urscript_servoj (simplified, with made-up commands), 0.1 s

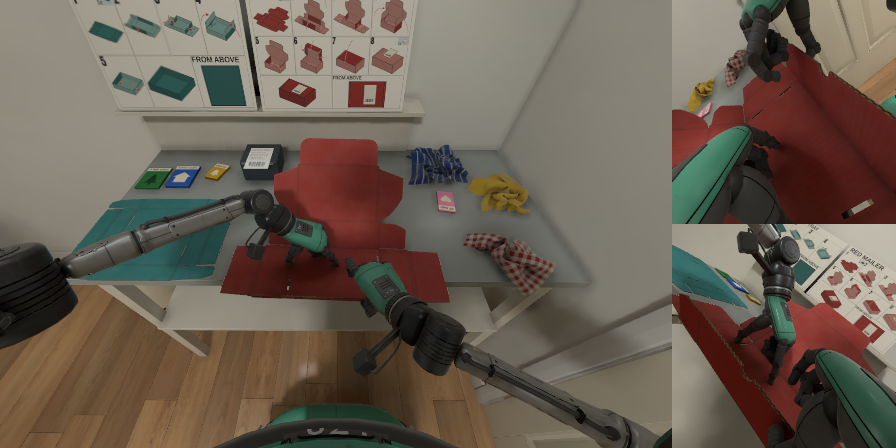R joints 4 47 -51 130 -18 -42 55, 366 -44 858, 37 21 -91, 80 42 42, 32, tips 17 14 108, 16 78 108, 6 44 75, -10 40 66, -21 39 59. L joints 59 36 -79 82 96 -54 -60, 458 56 812, 1 0 -100, 4 100 0, 74, tips 15 14 122, 15 -105 123, 6 -44 75, -10 -41 66, -21 -39 59. Torso joints 308. Base. Head 0 45. Camera 105 0 1362, 66 0 -75, 0 -100 0
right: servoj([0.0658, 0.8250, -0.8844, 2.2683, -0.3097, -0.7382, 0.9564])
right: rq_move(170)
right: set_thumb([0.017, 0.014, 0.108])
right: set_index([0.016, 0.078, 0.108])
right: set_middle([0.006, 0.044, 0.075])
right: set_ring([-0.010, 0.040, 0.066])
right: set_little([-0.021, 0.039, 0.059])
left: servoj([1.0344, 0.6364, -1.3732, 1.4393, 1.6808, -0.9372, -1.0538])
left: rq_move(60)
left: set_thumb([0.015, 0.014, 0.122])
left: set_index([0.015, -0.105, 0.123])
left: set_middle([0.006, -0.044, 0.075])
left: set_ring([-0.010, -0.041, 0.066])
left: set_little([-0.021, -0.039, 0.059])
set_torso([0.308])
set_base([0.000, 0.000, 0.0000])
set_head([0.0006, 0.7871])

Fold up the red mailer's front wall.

right: servoj([0.1830, 0.7998, -0.8830, 2.1921, -0.1750, -0.7247, 0.8983])
right: rq_move(179)
right: set_thumb([0.016, 0.016, 0.107])
left: servoj([1.0249, 0.6187, -1.3853, 1.4056, 1.6723, -0.9353, -1.0643])
left: rq_move(101)
left: set_thumb([0.015, 0.007, 0.123])
left: set_index([0.016, -0.092, 0.127])
left: set_middle([0.006, -0.043, 0.075])
left: set_little([-0.021, -0.038, 0.060])
set_base([0.000, 0.000, -0.0001])
